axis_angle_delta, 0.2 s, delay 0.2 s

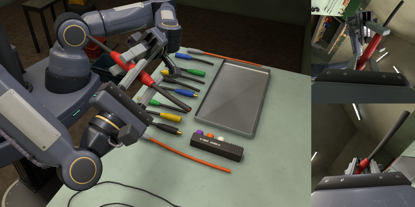R 511 23 322, -1 94 35, 66 26 -70, 36. L 441 18 319, 9 -98 18, 55 19 81, 34. Camera 776 -342 640, -42 62 -66, 82 57 1

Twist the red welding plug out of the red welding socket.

right position: 0.0 -0.2 0.0; rotation: 0.19 -0.97 -0.18 6.7; gripper: 2.6
left position: 0.1 0.1 0.1; rotation: -0.36 0.93 -0.02 6.0; gripper: 2.4
